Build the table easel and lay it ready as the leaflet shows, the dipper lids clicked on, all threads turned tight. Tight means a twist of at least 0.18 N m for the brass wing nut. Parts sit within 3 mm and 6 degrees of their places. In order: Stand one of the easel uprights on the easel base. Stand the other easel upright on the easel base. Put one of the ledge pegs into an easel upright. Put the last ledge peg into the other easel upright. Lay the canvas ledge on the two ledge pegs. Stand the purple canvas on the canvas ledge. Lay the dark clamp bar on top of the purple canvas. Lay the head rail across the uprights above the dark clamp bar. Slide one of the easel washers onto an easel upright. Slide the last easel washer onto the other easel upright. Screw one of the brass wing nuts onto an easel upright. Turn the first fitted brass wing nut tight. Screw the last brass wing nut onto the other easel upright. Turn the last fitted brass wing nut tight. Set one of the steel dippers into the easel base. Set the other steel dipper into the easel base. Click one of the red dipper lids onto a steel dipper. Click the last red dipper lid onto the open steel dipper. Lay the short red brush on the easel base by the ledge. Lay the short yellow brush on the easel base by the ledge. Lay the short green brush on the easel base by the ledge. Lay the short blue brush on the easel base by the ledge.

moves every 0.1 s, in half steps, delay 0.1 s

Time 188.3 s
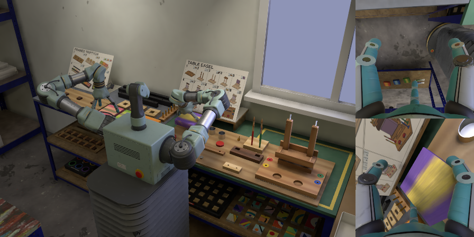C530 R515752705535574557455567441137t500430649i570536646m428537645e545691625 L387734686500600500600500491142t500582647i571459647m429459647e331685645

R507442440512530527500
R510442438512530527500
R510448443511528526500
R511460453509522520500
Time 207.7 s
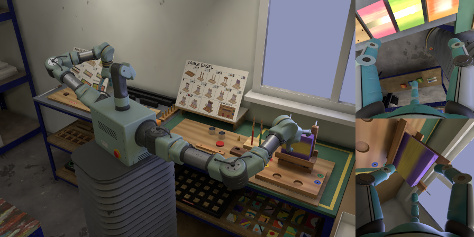C530 R623711574543563564535422553092t500446647i547527647m453527647e544695495 L396712712500600500595500468142t500582647i571459647m429459647e332664685

R497448499e501448502 L497448499e502448504
R497444499e501446502 L497444499e501446502
R497444499e501446502 L497446499e501446502
R497440499e501446502 L497444499e501446502
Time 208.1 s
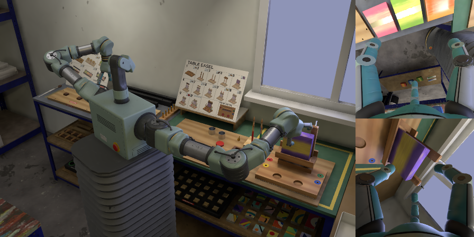C530 R623703574543563564535422553092t500446647i547527647m453527647e544686495 L396704712500600500595500468142t500582647i571459647m429459647e332656685

R497442499e501446502 L497446499e502446504
R497442499e501444502 L497444499e502444504
R497442499e501442502 L499442498e502442504
R497438499e502440504 L499438498e502440504
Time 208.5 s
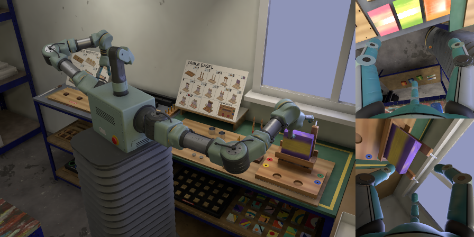C530 R623694574543563564535422553092t500446647i547527647m453527647e544677495 L396695712500600500595500468142t500582647i571459647m429459647e332647685

R499438498e501440502 L499440498e502440504
R499434498e502438504 L497436499e501440502
R497440499e501440502 L497440499e501442502
R497440499e502442504 L497440499e501442502
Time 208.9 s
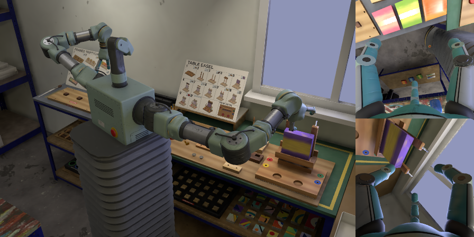C530 R623684574543563564535422553092t500446647i547527647m453527647e544667495 L396685712500600500595500468142t500582647i571459647m429459647e332637685

R497442499e501442502 L497444499e501444502
R497442499e502444504 L497442499e501444502
R497444499e501446502 L497446499e501446502
R497452499e500448500 L497452499e500452504
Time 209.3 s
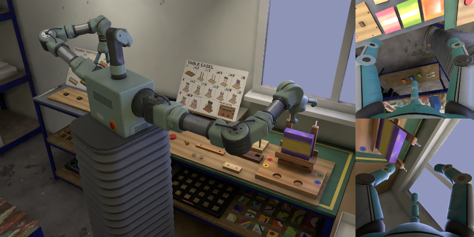C530 R623675574543563564535422553092t500446647i547527647m453527647e544658495 L396675712500600500595500468142t500582647i571459647m429459647e332628685

R499462498e500452500 L497464499e500460504
R499474498e500468500 L497476499e500474504
hold
hold
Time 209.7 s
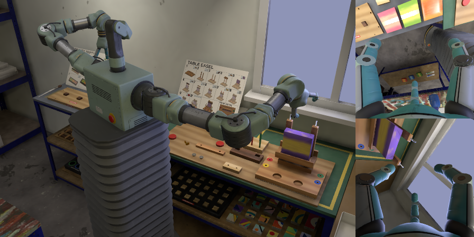C530 R623670574543563564535422553092t500446647i547527647m453527647e544652494 L396671712500600500595500468142t500582647i571459647m429459647e332622685

hold
hold
B500498507
B499493520
R497496499 B498487535
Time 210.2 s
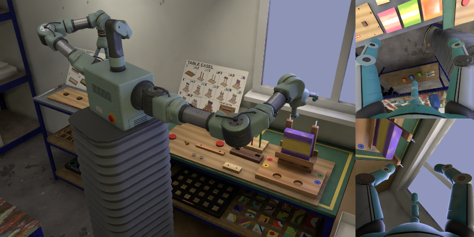C530 R624670576542563565534422553092t500446647i547527647m453527647e547652496 L395671711500600500595500469142t500582647i571459647m429459647e330622682

B498482548
B498478559
B497475567
B497474573
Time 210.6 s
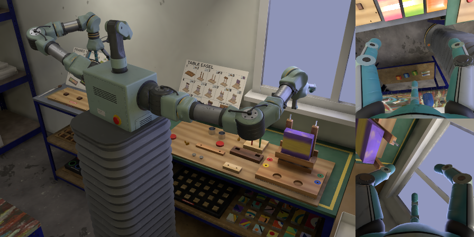C530 R628670599532563571525422558092t500446647i547527647m453527647e566652510 L381671698500600500599500484142t500582647i571459647m429459647e321622657

L499498498 B497473574
B498474572
B498476566
B498479558
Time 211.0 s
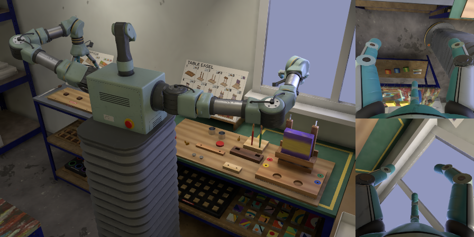C530 R628670632516563576513422562092t500446647i547527647m453527647e586652532 L366671676500600500600500505142t500582647i571459647m429459647e316622624

B498483546
B499489533
B499494517
hold
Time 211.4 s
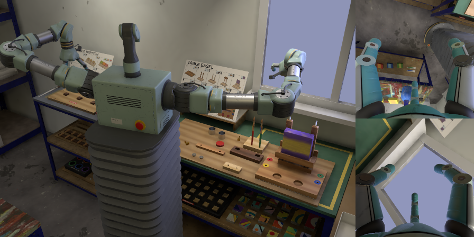C530 R625671651507563577505422563092t500446647i547527647m453527647e593652544 L360671663500600500599500517142t500582647i571459647m429459647e316622608

hold
hold
hold
hold
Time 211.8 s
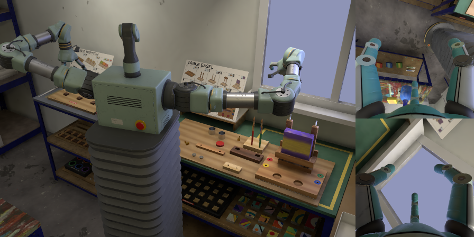C530 R624670651507563577505422563092t500446647i547527647m453527647e593652543 L359671663500600500598500517142t500582647i571459647m429459647e316622608

R494506492499494498500
R482514487499488494500
R466528479496478488500
R454542472495468482500
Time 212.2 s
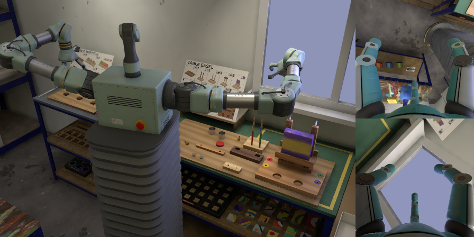C530 R623672650505563577501423563092t500446647i547527647m453527647e593652541 L360671663500600500598500517142t500582647i571459647m429459647e316622608

R440558464492454477500
R431570455490446472500
R426578453488440468500
R423580453488436468500
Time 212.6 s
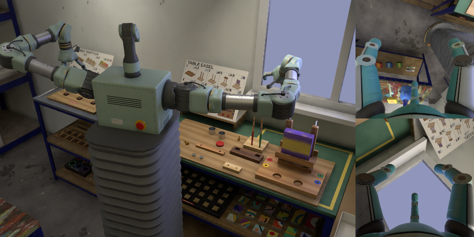C530 R613682645495567574475427564092t500446647i547527647m453527647e591652535 L359671663500600500598500517142t500582647i571459647m429459647e316622608

R424582454488434468500
R427582455488434468500
R430582458487434466500
R434580460488434465500
